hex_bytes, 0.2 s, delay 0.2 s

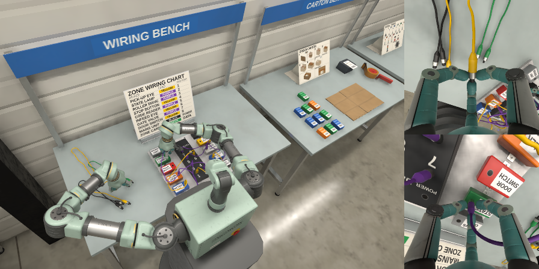R -98 1257 864, -3 100 2, -85 -2 -53, 21, tips 0 -19 146, 16 9 146, -17 9 146. L -313 1227 639, 6 97 23, -35 -20 92, 12, tips 0 17 131, 13 -7 131, -10 -5 130. Base. Camera 1332, 7 77 63, 100 -9 0

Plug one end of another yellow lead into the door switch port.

7F6806717800800800D1180080080080080080080080080089E8FC624688713809FFF800800800800800800800800800800800800
